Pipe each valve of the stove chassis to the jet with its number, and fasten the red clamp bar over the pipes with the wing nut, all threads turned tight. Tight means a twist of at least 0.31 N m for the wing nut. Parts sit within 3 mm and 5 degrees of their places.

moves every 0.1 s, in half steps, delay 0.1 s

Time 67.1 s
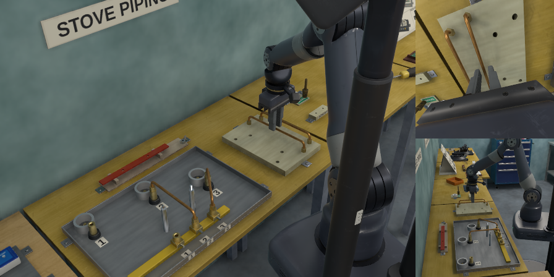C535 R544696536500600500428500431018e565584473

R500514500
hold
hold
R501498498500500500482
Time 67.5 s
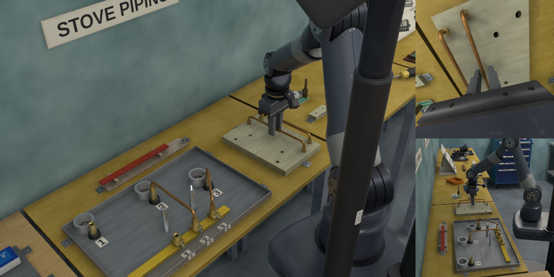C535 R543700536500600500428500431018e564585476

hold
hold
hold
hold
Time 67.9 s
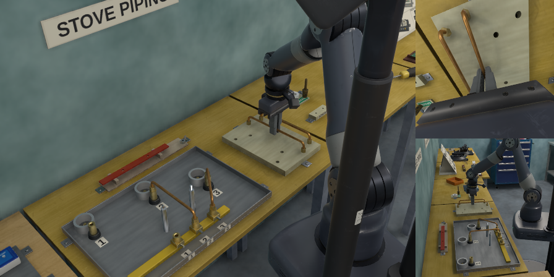C535 R543700536500600500428500431006e564585475

hold
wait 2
R503488500
R501472498
R500452497500498500500
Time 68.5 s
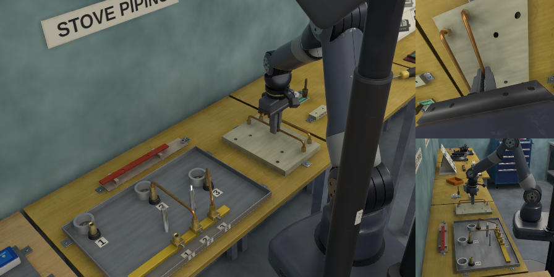C535 R543697536500600500428500431006e565584474

R496436495
R489426488500496500500
R479422478500494500500
R465432463500490500500
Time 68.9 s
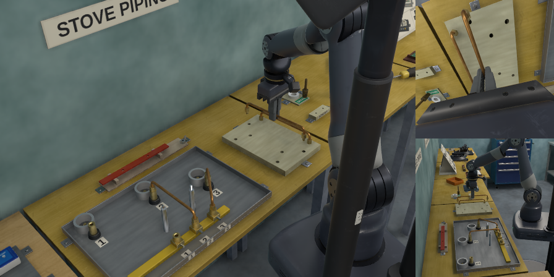C535 R542684534500600500430500429006e567581467

R451448451500488500500
R440468439500488500500
R432486433500488500500
R427496430499488502500
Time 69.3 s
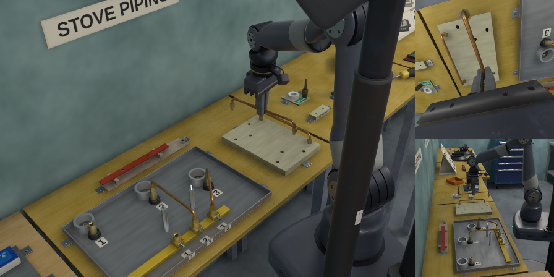C535 R528674521500600501437501422006e567578455

R425498429499488502500
R428498428499488502500
R427500427497486500500
R425500429499486502500
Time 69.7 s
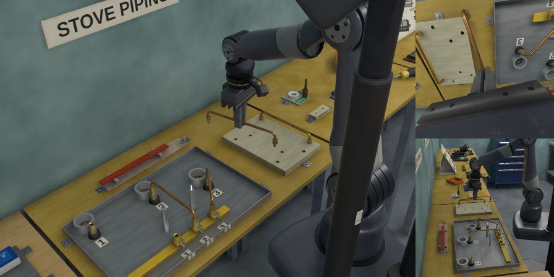C535 R511674505500600500445500416006e564577450

R425500429499488502500
R427500427499488502500
R425500429500486500500
R425498429500486500500
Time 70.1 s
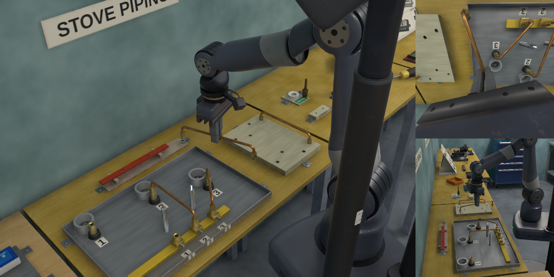C535 R495674489501600501454501411006e559578448

R425498429499488502500
R425500429499488502500
R425498429499488502500
R427498430499488502500
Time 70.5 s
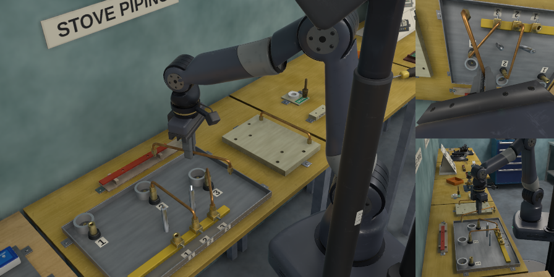C535 R478674473500600501462501407006e551580447

R427498430499486502500
R427500430499486502500
R427500430499488502500
R430506432500488500500
